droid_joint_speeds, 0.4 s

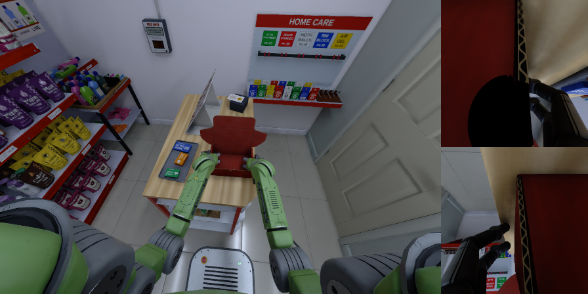R joints -9 -20 42 75 12 -65 -63, 594 -134 887, 67 3 -74, -3 100 1, 20, tips 19 -15 145, 18 21 144, -18 23 145, -18 -15 145. L joints -15 -9 26 84 6 -66 -55, 611 98 894, 71 -1 -70, 2 100 0, 22, tips 18 17 146, 18 -21 144, -18 -18 145, -18 16 145. Torso joints 781. Base. Head 5 52. Camera 108 6 1621, 62 5 -78, 8 -100 0

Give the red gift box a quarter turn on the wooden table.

[0.00, 0.00, 0.00, 0.00, 0.00, 0.00, 0.00, 0.65, 0.000, -0.003, 0.002, 0.000, 0.022, 0.005, 0.000, -0.010, 0.002, 0.000, 0.001, 0.003, 0.00, 0.00, 0.00, 0.00, 0.00, 0.00, 0.00, 0.78, 0.000, 0.003, 0.001, 0.000, 0.002, 0.001, 0.000, -0.003, 0.001, 0.000, 0.005, 0.001, 0.000, 0.000, 0.000, 0.000, 0.00, 0.00]
